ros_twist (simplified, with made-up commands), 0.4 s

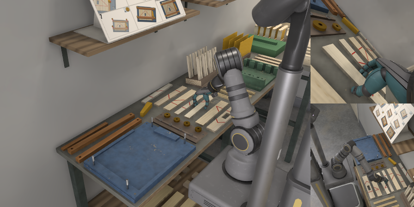R 415 -254 14, 0 0 -100, 100 6 0, 40, tips 13 13 105, 18 65 106, 3 65 105. Base. Camera -238 831 807, 56 -64 -53, -76 -66 -1

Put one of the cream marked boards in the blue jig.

twist: {linear: {x: 0.000, y: 0.000, z: 0.000}, angular: {x: 0.00, y: 0.00, z: 0.00}}
gripper: {position: 0.029}
thumb: {thumb_x: 0.000, thumb_y: 0.015, thumb_z: 0.000}
index: {index_x: 0.000, index_y: -0.012, index_z: 0.000}
middle: {middle_x: 0.000, middle_y: -0.013, middle_z: 0.000}
cmd_vel: {linear: {x: 0.000, y: 0.000}, angular: {z: 0.000}}
